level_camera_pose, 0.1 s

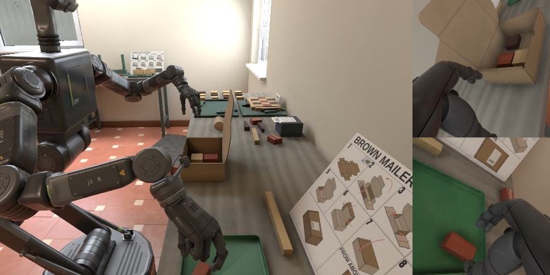R -22 447 409, -6 99 -13, 91 0 -41, 54, tips 15 12 124, 24 81 126, 6 82 126, -10 40 66, -22 39 59. L -82 370 1181, 13 98 -17, -60 21 77, 96, tips 15 12 123, 24 -105 125, 6 -106 125, -10 -40 66, -22 -39 60. Base. Camera 1304, -1 39 92, 100 2 0
R494612352494599487591500459054t500500500i500500500m500500500r500500500l500500500 L479592545513598483440521577096t500500500i500500500m500500500r500500500l500500500 B500500500

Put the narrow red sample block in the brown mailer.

R495618352494599487591500459047t500507499i500496499m500497499r500501499l500500499 Lt500499500i500498500r500500501
